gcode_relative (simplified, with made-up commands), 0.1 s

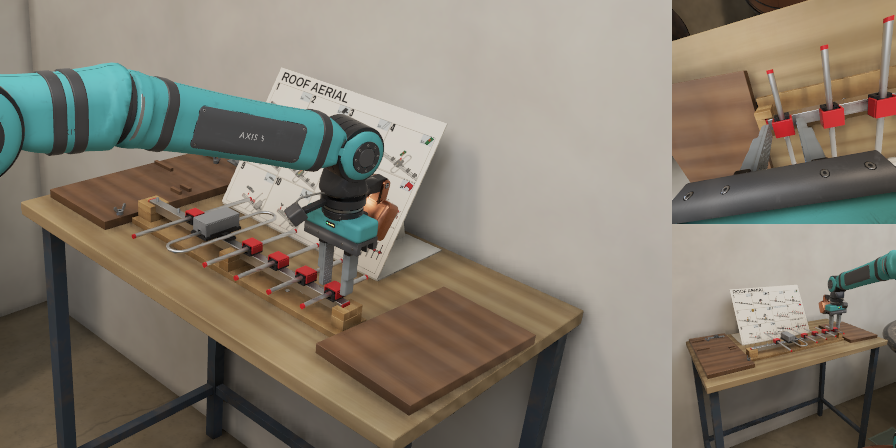R 599 268 76, 0 0 -100, -60 80 0, 35. Camera 337 -895 731, 19 89 -42, 98 -18 8

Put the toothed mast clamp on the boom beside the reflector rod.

G91 G1 X-0.6 Y1.1 Z5.9 A0.0 B0.0 C0.3 S41.1
